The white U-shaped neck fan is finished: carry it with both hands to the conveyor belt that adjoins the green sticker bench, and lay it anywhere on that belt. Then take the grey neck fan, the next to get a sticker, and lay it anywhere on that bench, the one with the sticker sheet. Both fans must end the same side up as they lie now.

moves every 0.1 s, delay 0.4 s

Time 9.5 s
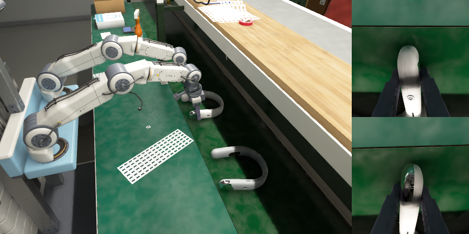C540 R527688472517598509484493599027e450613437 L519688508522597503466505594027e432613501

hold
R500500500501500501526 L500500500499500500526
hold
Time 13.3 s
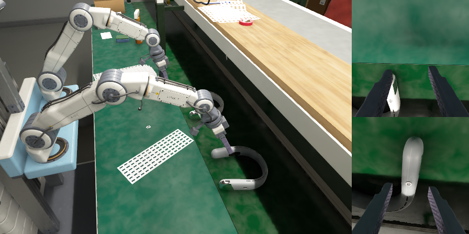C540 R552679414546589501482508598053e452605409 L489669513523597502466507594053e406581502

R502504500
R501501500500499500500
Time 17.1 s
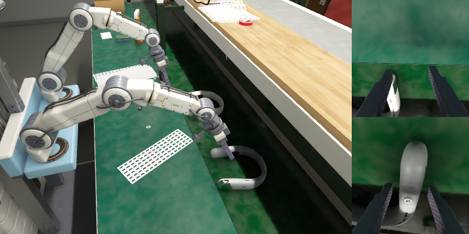C540 R554687414546589501482508598052e455610410 L489669513523597502466507594053e406581502

hold
R500499500
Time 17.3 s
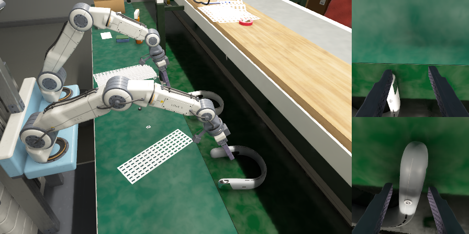C540 R554688414546589501482508598052e455610410 L489669513523597502466507594053e406581502

R500492500
R500483500
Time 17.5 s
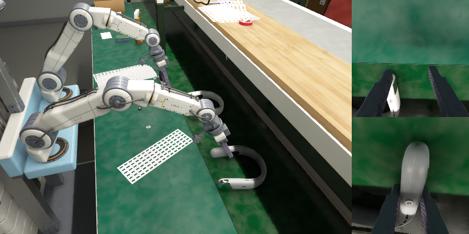C540 R555688414546589501482508598027e455610410 L489669513523597502466507594053e406581502

R500471500
R500466500
R500473500
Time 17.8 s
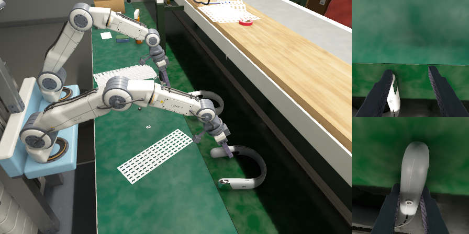C540 R555688414546589501482508598027e455610410 L489669513523597502466507594053e406581502

hold
hold
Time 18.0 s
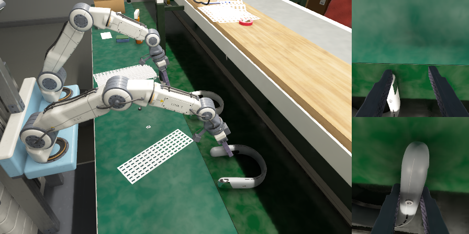C540 R554685414545589502482507598027e455610410 L489669513523597502466507594053e406581502

hold
hold
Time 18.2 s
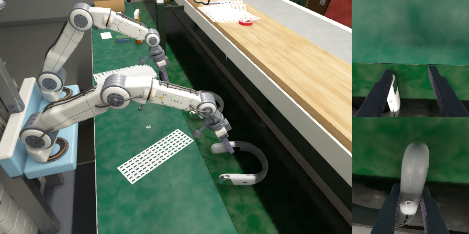C540 R554681414546589502482507598027e454608409 L489669513523597502466507594053e406581502

R492498489499505499500
R483498476499510499500
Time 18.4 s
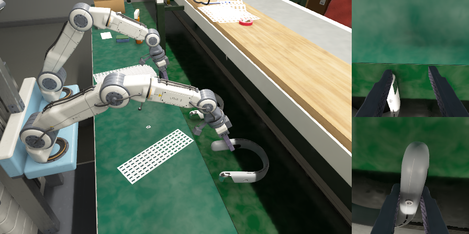C540 R554678414546589502482507598027e453607410 L489669513523597502466507594053e406581502

R471498460499517500500
R464499449499521500500
R459500442499524500500
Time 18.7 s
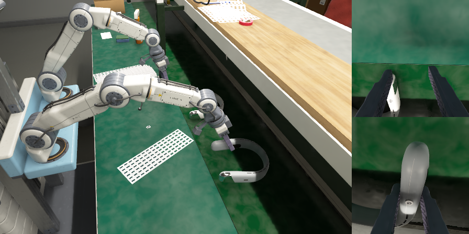C540 R554677414546589502482507598027e453607410 L489669513523597502466507594053e406581502

R457499438499525500500
R456499437500525500500
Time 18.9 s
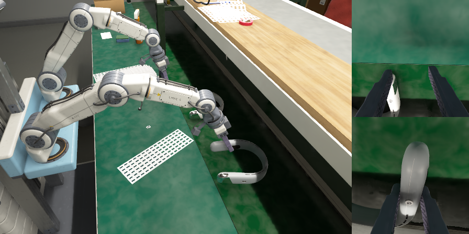C540 R553677412546589500486508599027e452604409 L489669513523597501466507594053e406581502

R457499436499524500500
R457499436499524500500
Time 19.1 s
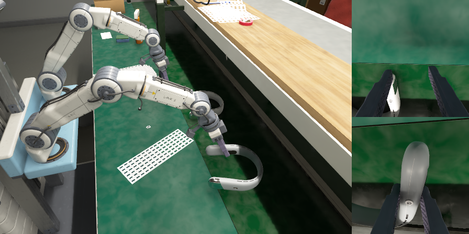C540 R547677404546589495496508600027e448599407 L489669513523597501466507594053e406581502

R459500438499523501500
R463504443499521501500
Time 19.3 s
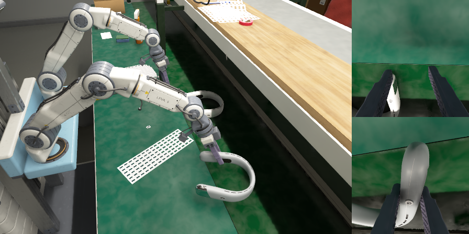C540 R541677395545589488510508599027e444593404 L489669513523597501466507594053e406581502

R468509450499518501500
R476517463499513500500
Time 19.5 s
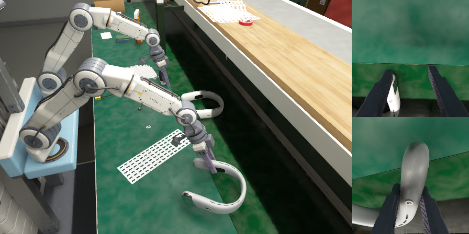C540 R534677385543589483524507597027e440589401 L489669513523597501466507594053e406581502

R483522475
R489523486499504500500
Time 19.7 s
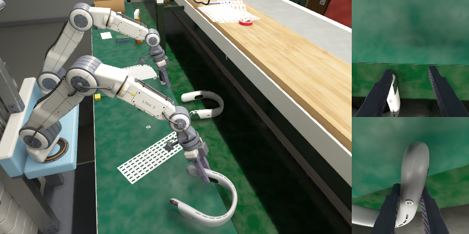C540 R527677375540589477536508593027e437586398 L489669513523597501466507594053e406581502

R494520492
R496512496
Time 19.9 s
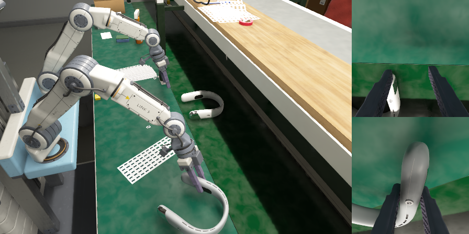C540 R521679366537589473546508589027e435585395 L489669513523597501466507594053e406581502

hold
R499501500
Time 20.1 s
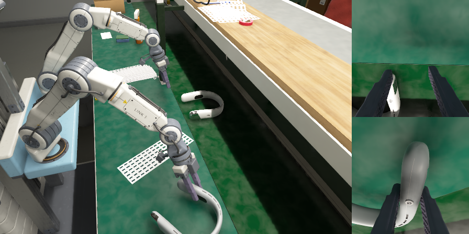C540 R518682361536589471551508586027e435586394 L489669513523597501466507594053e406581502

hold
hold
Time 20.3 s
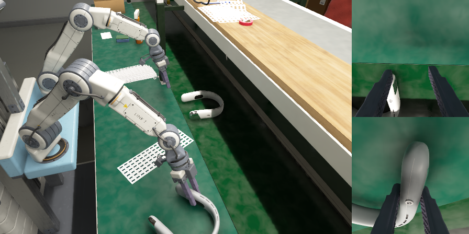C540 R517685359535589470552508585027e436587393 L489669513523597502466507594053e406581502

R500500500500500500526
hold
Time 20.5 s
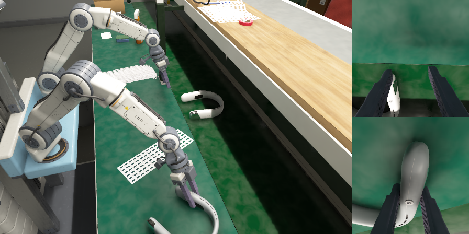C540 R517687359535589470552508585027e437587392 L489669513523597502466507594053e406581502

hold
hold
R499498500
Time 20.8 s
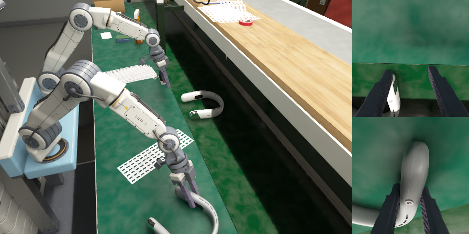C540 R516687359535589470552508585027e437587392 L489669513523597502466507594053e406581502

R497489503
R494477506
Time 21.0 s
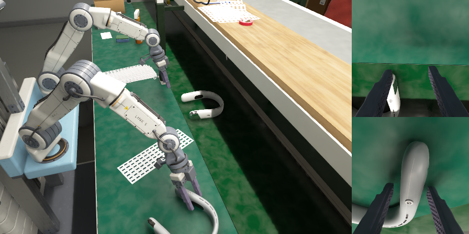C540 R517687359535589470552508585053e437587392 L489669513523597502466507594053e406581502

R488464509
R483456510
R475454508
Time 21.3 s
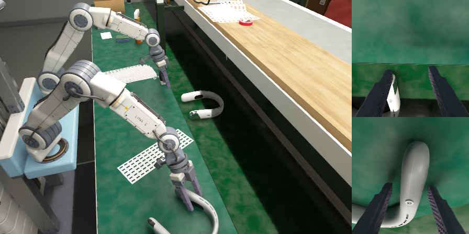C540 R516687359535589470552508585053e437587392 L489669513523597502466507594053e406581502

R469456506
R468464504
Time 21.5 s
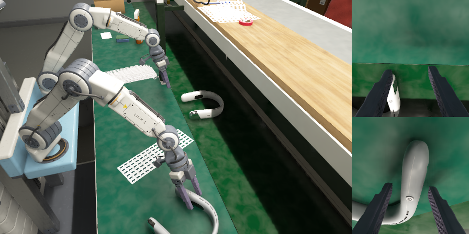C540 R516684360535589470552508585053e435586393 L489669513523597502466507594053e406581502

R471473502
R481484501
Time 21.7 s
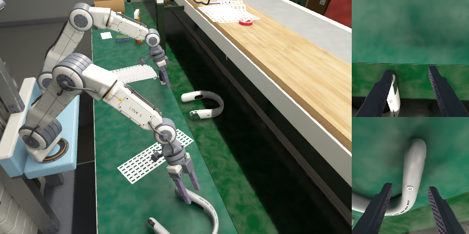C540 R514678361535589470552508585053e431582394 L489669513523597502466507594053e406581502

hold
hold
